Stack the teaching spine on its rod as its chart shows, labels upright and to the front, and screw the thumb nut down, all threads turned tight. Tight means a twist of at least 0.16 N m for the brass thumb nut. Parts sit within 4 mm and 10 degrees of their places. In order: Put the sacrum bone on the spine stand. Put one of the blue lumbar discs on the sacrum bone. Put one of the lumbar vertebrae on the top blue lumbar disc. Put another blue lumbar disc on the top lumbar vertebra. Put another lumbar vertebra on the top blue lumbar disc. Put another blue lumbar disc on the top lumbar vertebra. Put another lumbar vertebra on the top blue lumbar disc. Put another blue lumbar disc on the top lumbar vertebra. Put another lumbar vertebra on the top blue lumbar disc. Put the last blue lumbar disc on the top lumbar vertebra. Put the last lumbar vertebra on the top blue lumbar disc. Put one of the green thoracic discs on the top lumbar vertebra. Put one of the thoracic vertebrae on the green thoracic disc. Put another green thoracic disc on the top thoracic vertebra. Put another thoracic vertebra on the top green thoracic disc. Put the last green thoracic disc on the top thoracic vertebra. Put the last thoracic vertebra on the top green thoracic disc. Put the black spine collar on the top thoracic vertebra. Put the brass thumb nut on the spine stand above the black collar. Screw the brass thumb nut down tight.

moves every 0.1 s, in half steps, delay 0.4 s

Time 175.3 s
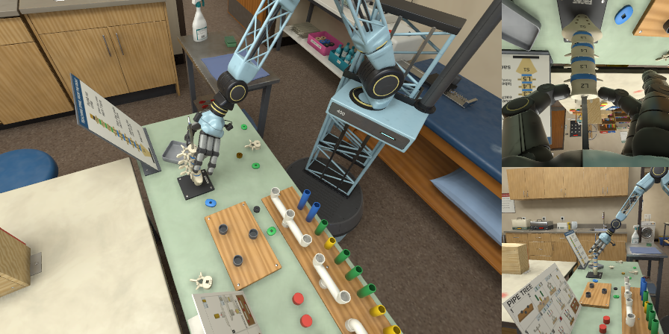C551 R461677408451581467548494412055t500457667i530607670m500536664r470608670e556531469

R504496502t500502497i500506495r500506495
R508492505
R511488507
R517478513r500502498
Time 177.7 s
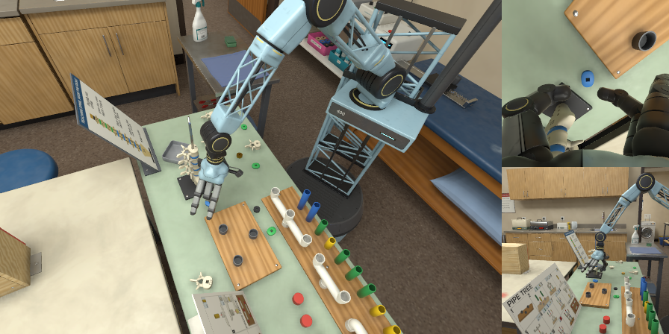C551 R480714387497600491467490406043t500464658i530619662m500530660r470624658e544555431

Ri500513490
Ri500516487
R500508500i500509492r500503498
R500524500500502500500i500503497
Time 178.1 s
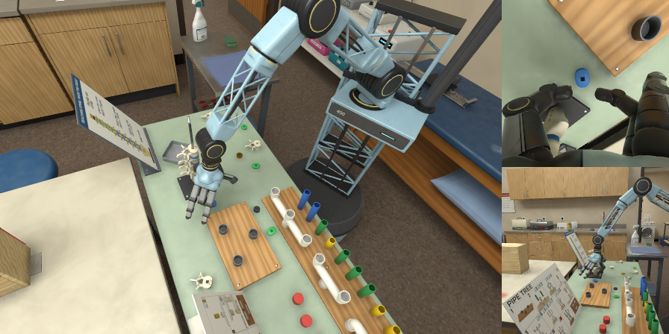C551 R477717385496599490466490407035t500467657i530610669m500526658r470616664e542558429

R500538500r500501500
R500542500
R500540500
R500532500
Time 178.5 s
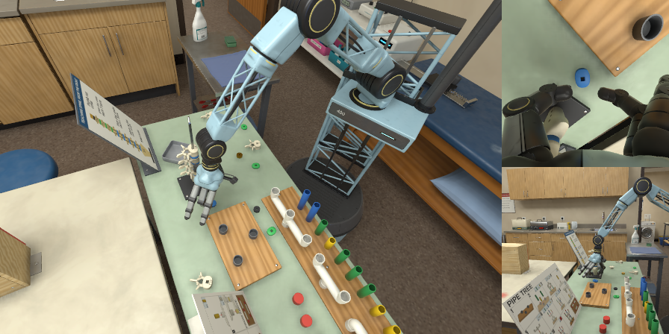C551 R477719385496599490465490407041t500466658i530625657m500531660r470624657e541560429

R500524500
R500514500
R500510500t500505500m500497500
R500506500t500506500m500495500
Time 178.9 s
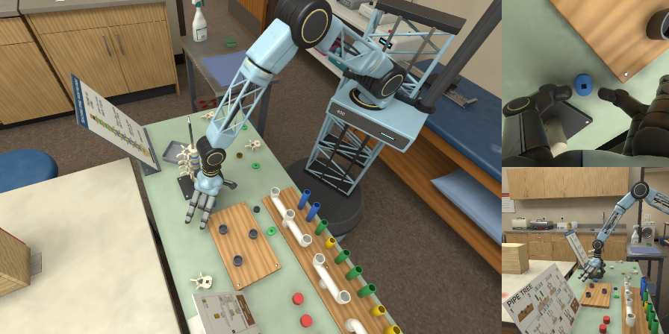C551 R477728385496599491465490407042t500466658i530625657m500531660r470625657e538566427

R500504500
Rt500504500m500495500
Rt500503500m500495500
Rm500495500
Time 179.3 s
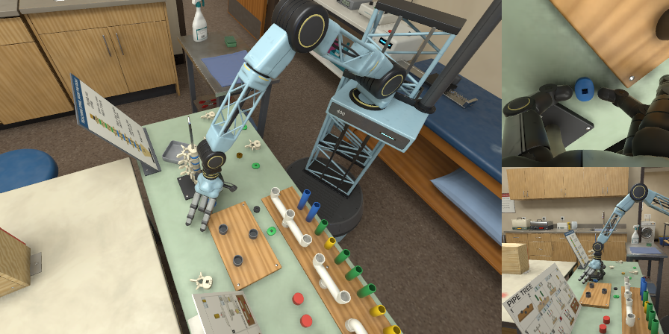C551 R477730385496599490465490407037t500469658i530625657m500529660r470625657e537567427

Rt500503500m500495500
Rt500499499i500499501m500498499r500499501
Rt500501499i500493506m500496498r500496504
Rr500492507
Rt500503499i500492506m500495498r500491508
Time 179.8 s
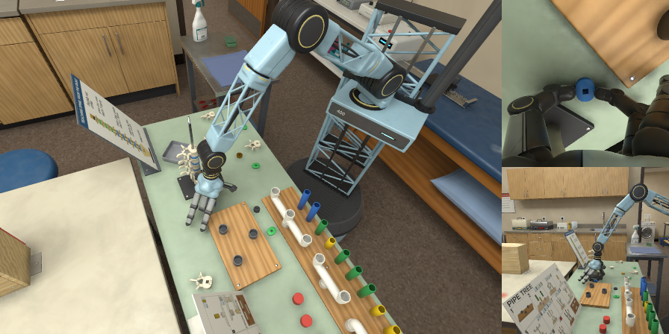C551 R477730385496599490465490407028t500472658i530624657m500524660r470625657e537568427

Ri500492506r500492507
Ri500492506r500493505
Ri500492505
Ri500492505
R500496500i500492505r500501499
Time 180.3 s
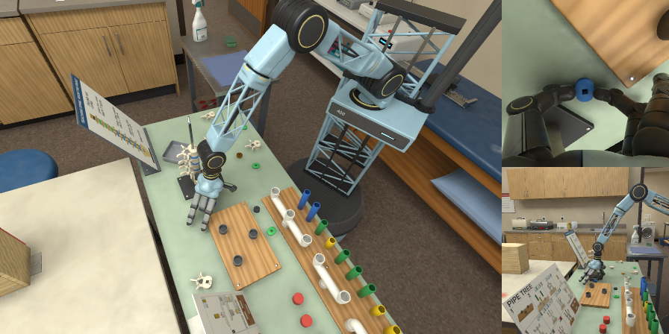C551 R477730385496599490465490407027t500472657i530616664m500523659r470616664e537568427

R500490500i500492505
R500482500
R501476502
R501462502500502500500
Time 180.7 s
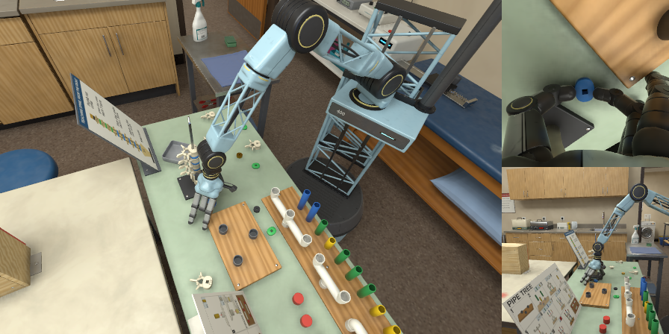C551 R477729385496599490465490407026t500472658i530607670m500522660r470606671e537567427

R500444500
R500428500500508500500
R500416500502518499500
R498404501502530499500
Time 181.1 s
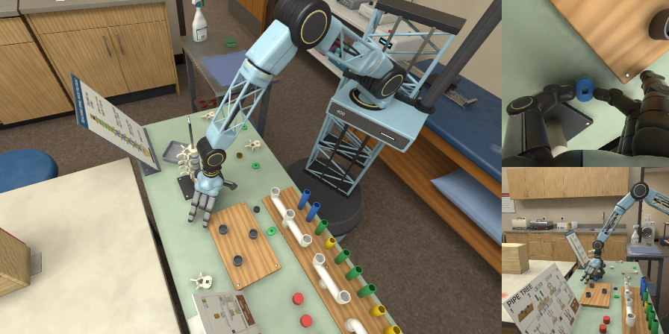C551 R477723385496599490464489407026t500473658i530601674m500523660r470606672e539563428

R498396504501540497500
R497390507501548497500
R497386507502552499500
R494382506502554499500
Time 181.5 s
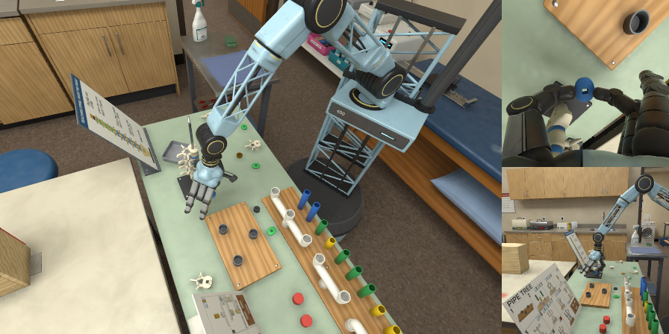C551 R477706385494599491452489413026t500473658i530601674m500523660r470606672e548551428

R492382510502554499500
R490384514500550500500
R490388514500542500500
R487388517500530500500
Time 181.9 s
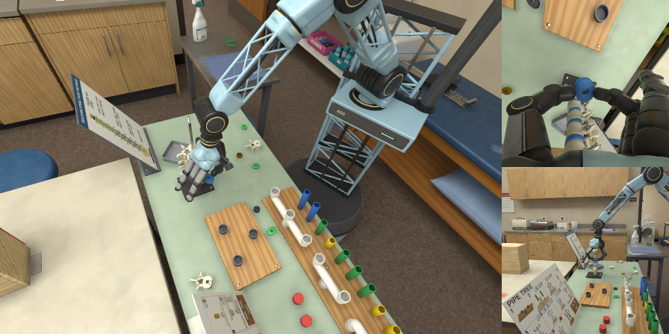C551 R476678387492599494419490442026t500473657i530601674m500523660r470606672e561538427

R483384522502516499500
R480380529502506499500
R477382534
R473392539
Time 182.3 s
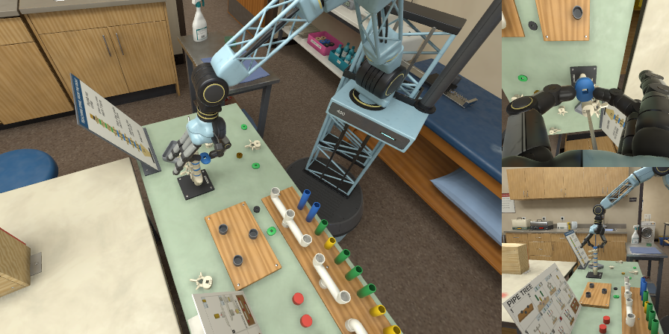C551 R473654391490599496406489466026t500473657i530601674m500523660r470606672e573529429

R470406543
R471426544
R470444543
R473468539
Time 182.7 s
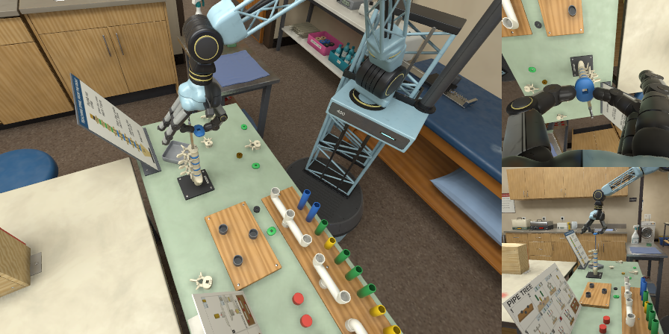C551 R469631397490599496406489468026t500473657i530601674m500523660r470606672e578523436

R479494530
R487508520
hold
hold
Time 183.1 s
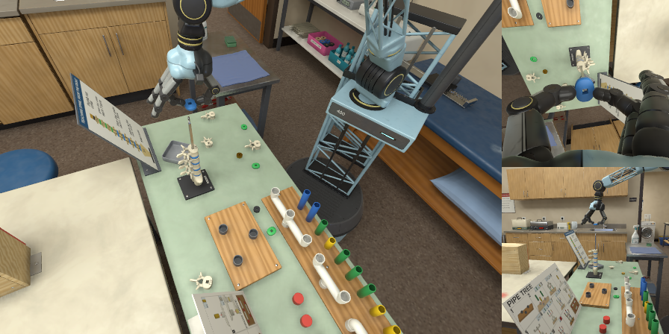C551 R463619406490599496406489468026t500473657i530601674m500523660r470606672e577522440

hold
R498520501501496502500
R497540499501492502500
R499550498500492500500
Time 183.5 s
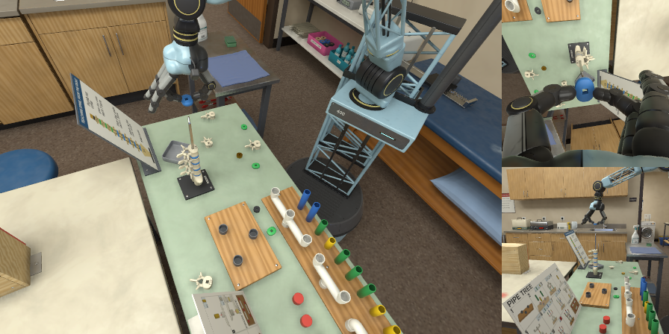C551 R461620409490599496406490468026t500473657i530601674m500523660r470606672e576522441

R500548500
R499538503
R500530500
R501524502
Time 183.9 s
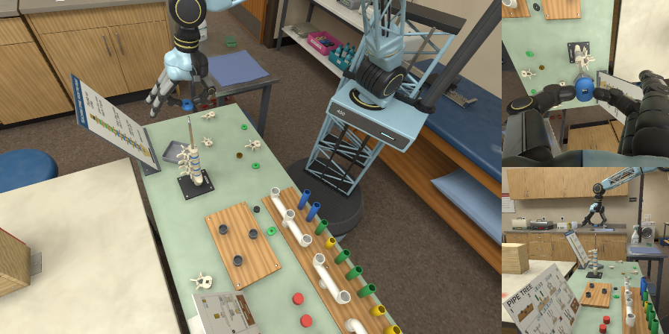C551 R461627409490599496408489463026t500473657i530601674m500523660r470606672e574524440

R500522500
R500524500
R500530500e494508490
R500532500e492508488
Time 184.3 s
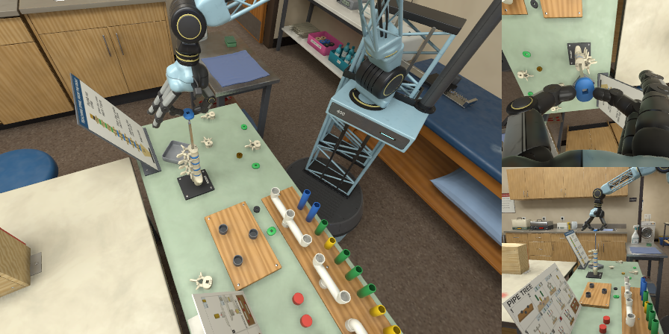C551 R461635409490599496408489463026t500473657i530601674m500523660r470606672e572525439

R500532500503500501500
R502532499516500506500
R504534495530500514500
R505536492538500516500
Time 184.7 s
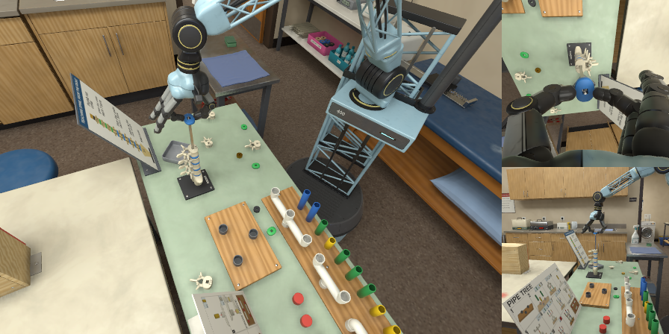C551 R461640409490599496408489463026t500473657i530601674m500523660r470606672e571527437

R503536493541498516500t500503499i500499500m500495498
R502536496541498516500
R503536493540500518500
R502536496540500518500
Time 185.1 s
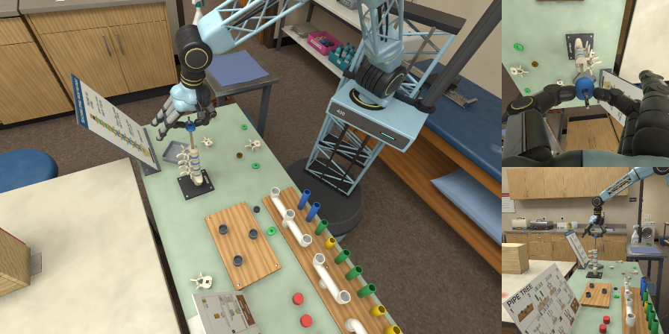C551 R461649409482597518409490461026t500473657i530601674m500522660r470606672e573530427

R502540496538500516500
R502554496525500510500
R502566499
R501560502504500502500
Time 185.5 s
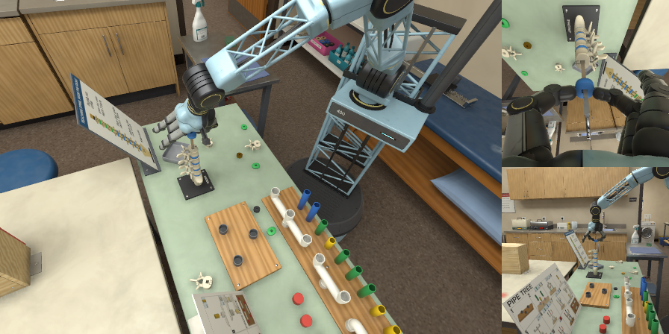C551 R461655409472587541410491458026t500473657i530600674m500522660r470606672e577539408

R501544502
R500526500
R499512503
R500504500
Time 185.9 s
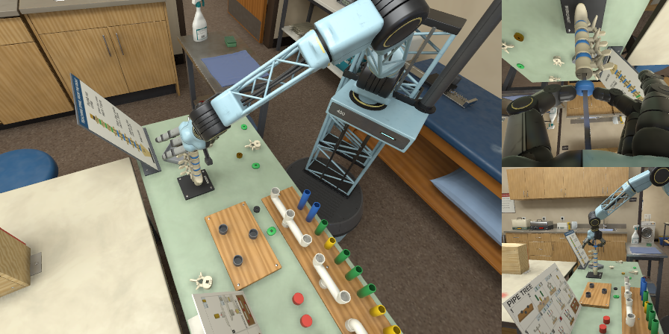C551 R461668409468580551410491457026t500473657i530600674m500522660r470606672e576549397

hold
hold
hold
hold
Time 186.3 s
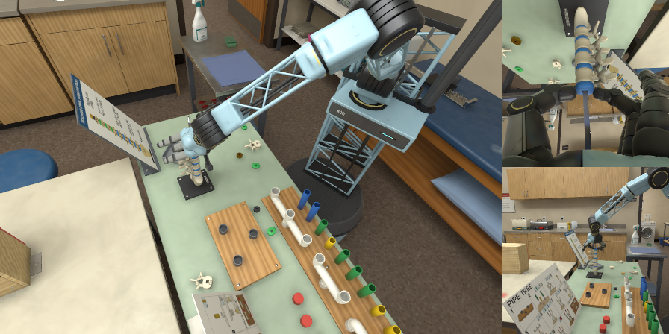C551 R461671409468580551410491457026t500473657i530600674m500523660r470606672e575551395

Rt500501500m500497499r500503498
R502500499t500500501m500499500r500501500
Rt500499500m500501500
hold
Rt500498500m500502500r500500501
Rt500498500i500502499m500502500r500501499
Rt500495500i500503498m500507500r500502499
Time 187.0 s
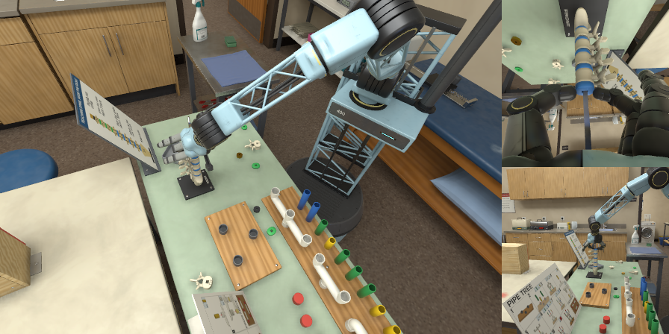C551 R461671409468580551410491457027t500473657i530600674m500523660r470605672e576550395

Rt500493501i500513492m500508500r500508494
Rt500494500i500516490r500512492
Ri500515491r500517487
Rt500498500i500511492
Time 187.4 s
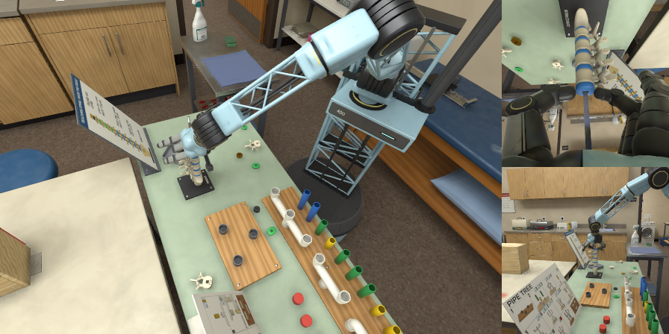C551 R461671408468580551410491457031t500471657i530601673m500526660r470604673e576551395

Ri500508493r500509492
R502498499i500506495r500508493
R502494496i500505496r500505496
R506488491r500508493
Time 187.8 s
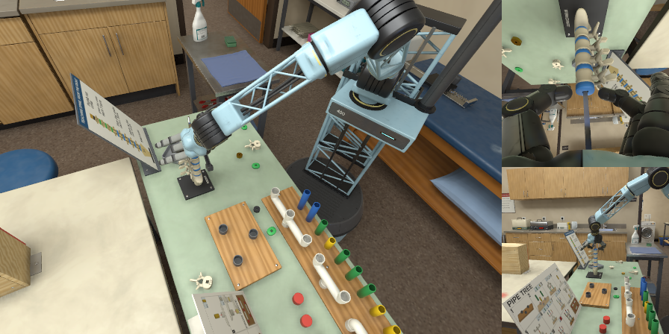C551 R461671408468580551410491457043t500466657i530618663m500532660r470617664e576550395

R509482485r500504496
R516474476
R525464468499498498500t500499500m500501500
R540458470493496493500t500496504m500505504
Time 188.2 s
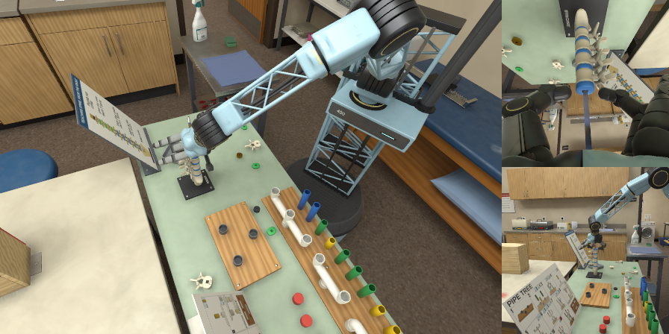C551 R462670408468580551410491457044t500465658i530625657m500532660r470623659e577550395

R556458483488492489500t500495505m500506505
R572472509484486482500e535430558
R581490531479480475500e527424580
R579504547477476472500
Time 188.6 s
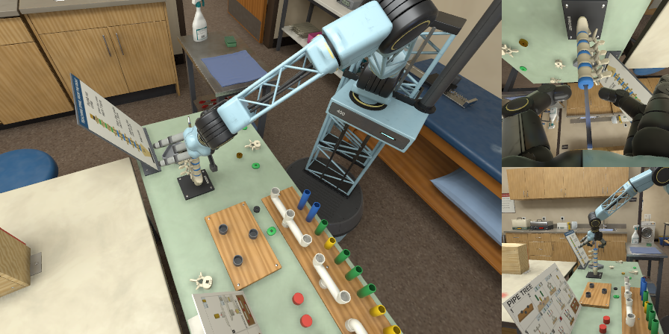C551 R468663401469582548411492456046t500464658i530625657m500533661r470625657e582544397

R570512555476476473500
R562518553475474476500
R553518547477476479500
R545520545478478481500
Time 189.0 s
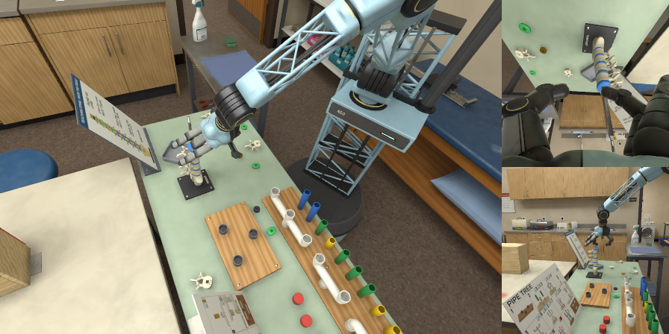C551 R484660406477592532417499444055t500460663i530625657m500538665r470625657e588528413

R541522545479476482500
R538522545480476484500
R538524545483478487500
R535526544482476490500
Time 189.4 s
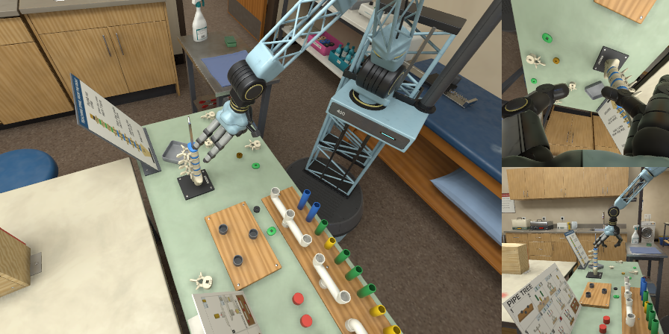C551 R497664416487598513429500429055t500460663i530625657m500538665r470625657e587519433

R535526544482476490500
R536530549485474491500
R539538554486470492500
R541542557488466496500
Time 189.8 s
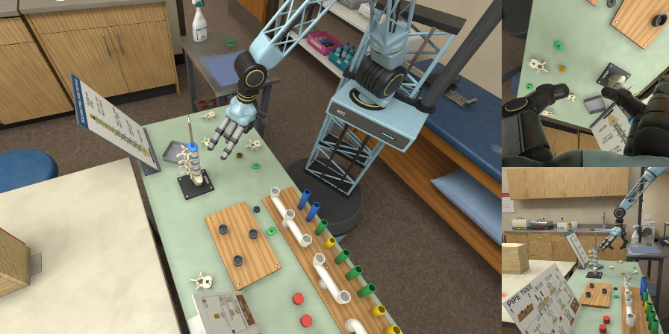C551 R505670424495600499444496418055t500460663i530625657m500538665r470625657e584516447

R546552568492462498500
R548564576495458503500
R546574580497458507500
R543578582499458506500
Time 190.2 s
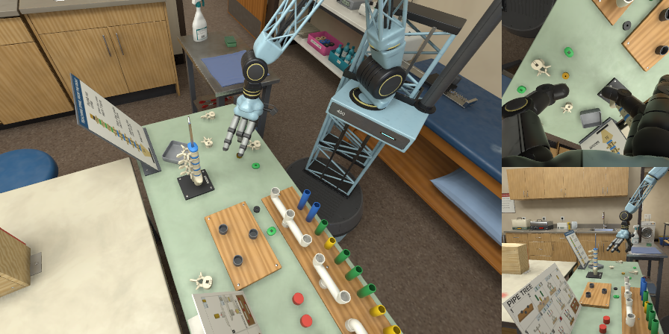C551 R514677435501599488463489408055t500460663i530625657m500538665r470625657e579516460

R532578577500462504500
R521578567500470504500
R514572555500476504500
R507564548499482503500
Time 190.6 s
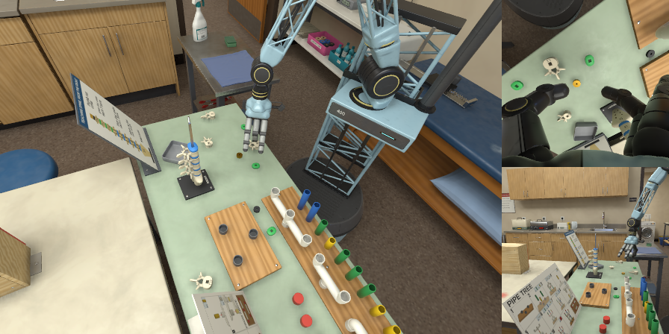C551 R525695454502599486499486401055t500460663i530625657m500538665r470625657e570520474

R500554538499490503500
R498544530501496502500
R497528518
hold
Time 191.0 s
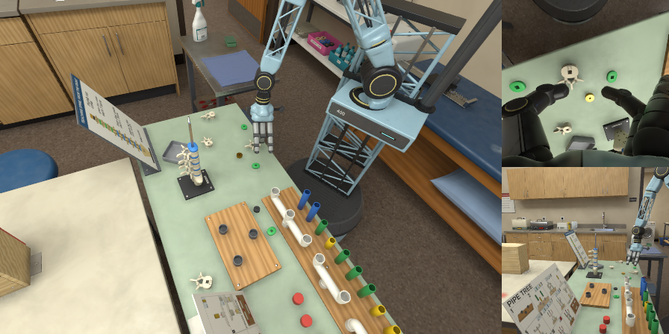C551 R527709465502599486515486402055t500460663i530625657m500538665r470625657e558530487

hold
hold
R502516499500498500500
R502534499500496500500
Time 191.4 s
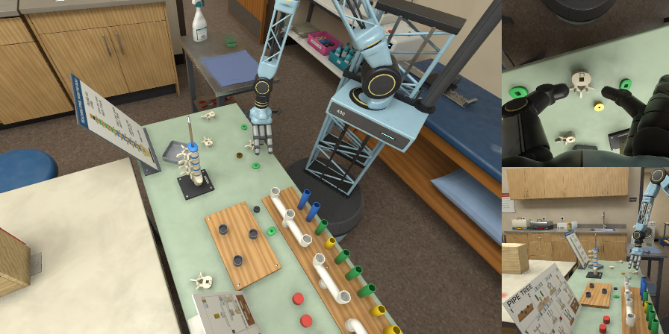C551 R527715469502599486517486402055t500460663i530625657m500538665r470625657e553535491

R502544499500496500500
R503542498
R502534499
R500526500
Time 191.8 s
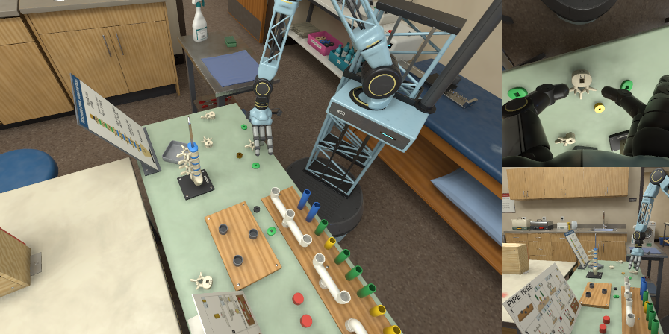C551 R527720469503599486519486403055t500460663i530625657m500538665r470625657e550538491

R500518500
R503512501t500503497m500498498
R500508500t500507495m500495495
R500506500m500495495
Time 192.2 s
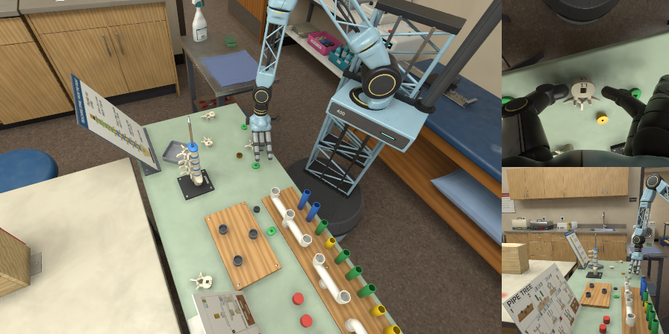C551 R527727469503599486519486403055t500460663i530625657m500538665r470625657e544545492

Rt500503497m500496497
Rm500496499
Rm500495500
Rt500501501m500495500
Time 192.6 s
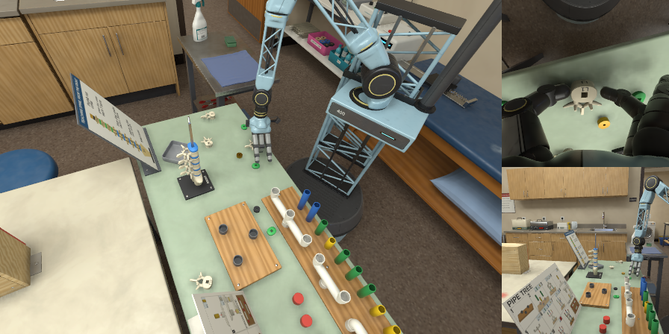C551 R527729469502599486519486403044t500466659i530625657m500533661r470625657e542547492

Rt500498502m500499500
Rt500500501i500498501m500497499r500497503
Rt500502500i500494505m500495498r500493506
Ri500490508r500493506
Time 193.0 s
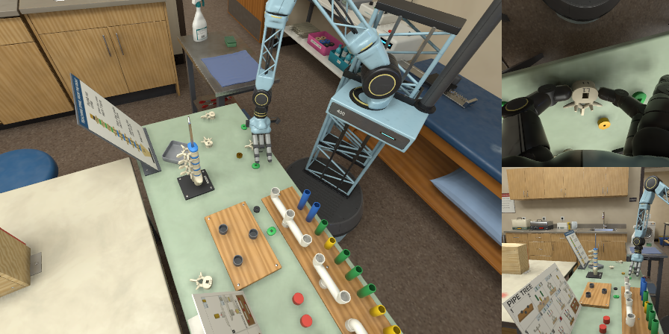C551 R527729469502599486519486403042t500465658i530625657m500530660r470625657e542547492

Rt500504497i500491507m500495498r500492506
Ri500494504r500492506
Ri500497502r500492506
Rt500505498m500493498r500492505
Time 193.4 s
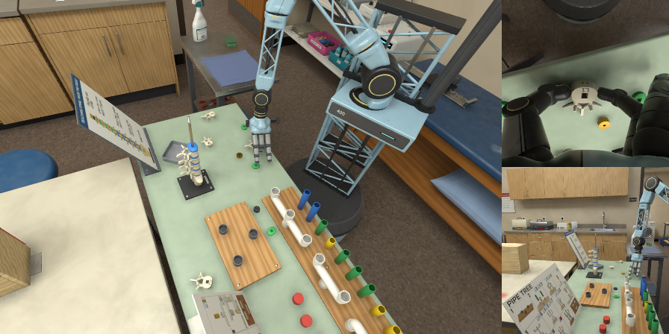C551 R527729469502599487519486403040t500465659i530614666m500529660r470619662e542547492

R500498500t500505499i500502499r500492505
R500492500r500492505
R500486500r500492505
R500478500t500504499r500492505
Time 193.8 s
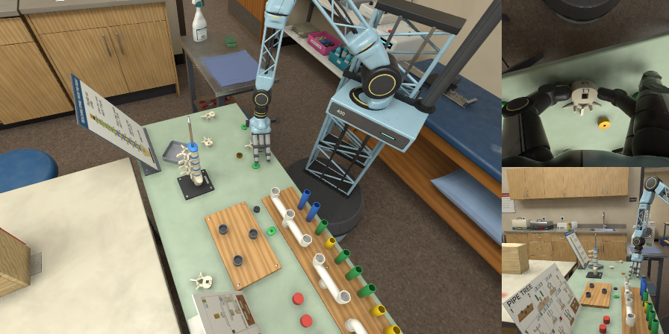C551 R527729469502599487519486403040t500465657i530606672m500529660r470611668e542547492

R500470500
R499452498
R495436496e550448482
R488418489
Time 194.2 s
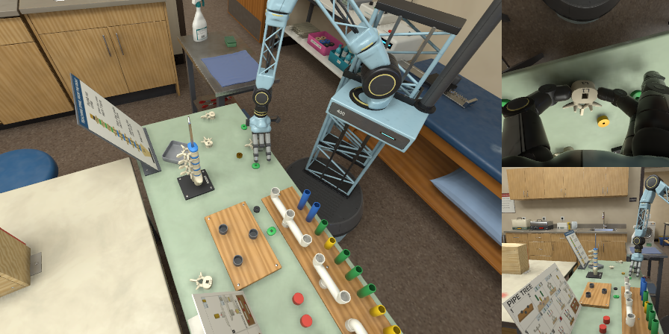C551 R527725469502599487519486403039t500466658i530608670m500529660r470600674e544545492

R480406480
R469394470
R459386462
R451384453
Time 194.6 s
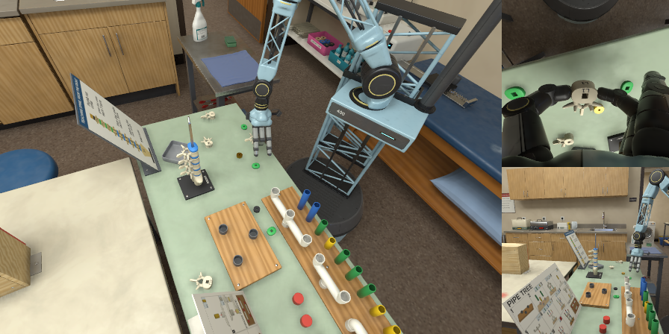C551 R526713468502599486519486403039t500466658i530608670m500529660r470598675e555533489

R445388447
R439392444
R435394442
R435398439
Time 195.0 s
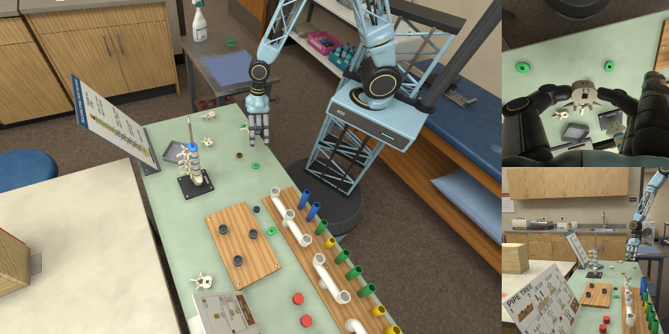C551 R518689460502599487519486403039t500466658i530608670m500529660r470598675e572520481

R433402436
R429406434
R427408433500498500500
R427412433500492500500
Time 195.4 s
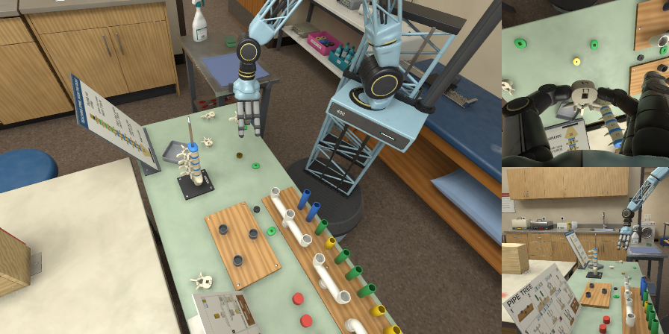C551 R503663446502599487519487403039t500466658i530608670m500529660r470598675e582514474

R427414433500486500500
R425418434500482500500
R427424433499478498500
R431436437499480498500
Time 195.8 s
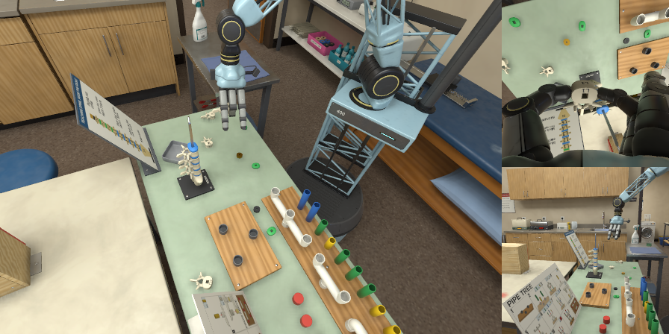C551 R487642432503599487523487404039t500466658i530608670m500529660r470598675e581515470

R439446444498482501500
R446456452498486501500
R452464457498488501500
R460480464
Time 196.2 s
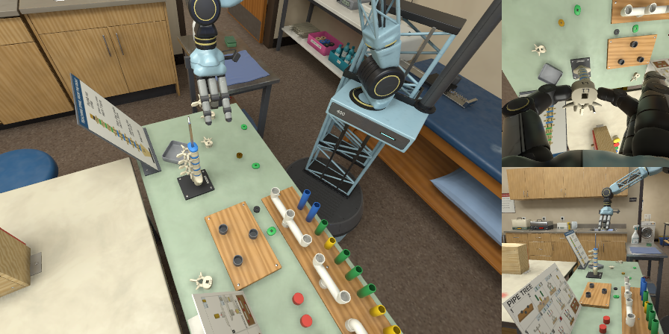C551 R473627418506599488537486408039t500466658i530608670m500529660r470598675e572520465

R471492473501496502500
R484498486m500494499
hold
hold
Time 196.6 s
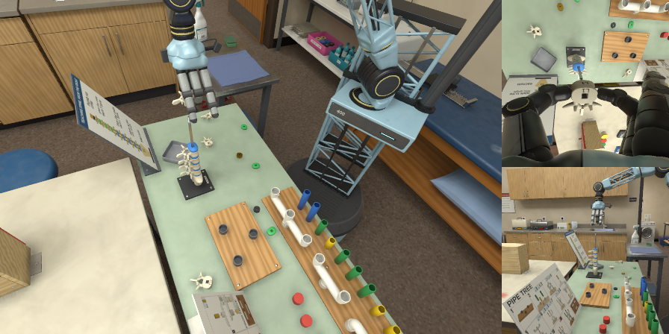C551 R463620409506599488544486411039t500466658i530608670m500529660r470598675e564526461

hold
R500518500498496501500
R500538500500494500500
R501546502500496500500
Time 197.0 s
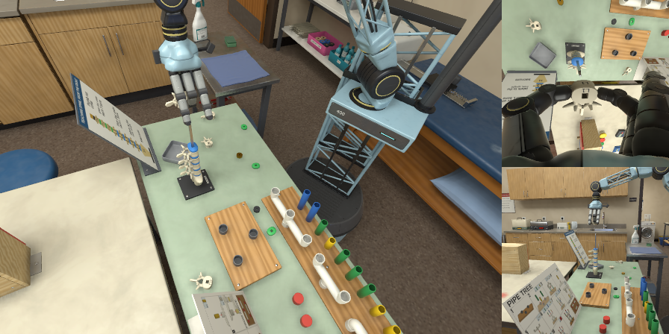C551 R462620408506599488545487412039t500466658i530608670m500529661r470598675e562527460

R502544499500498500500
R503536501
R500530500
R498522501
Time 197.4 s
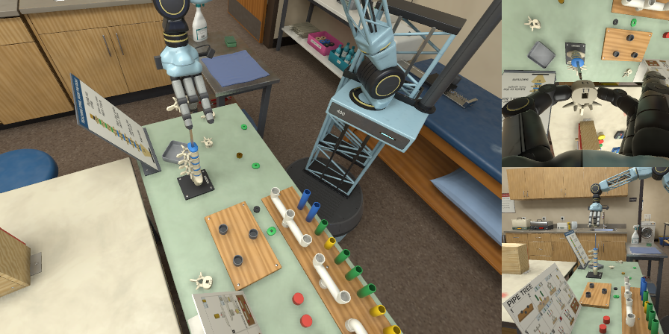C551 R462628408506599488547486413039t500466658i530608670m500529661r470598675e560529460

R501520502
R501524502
R500530500
R500532500
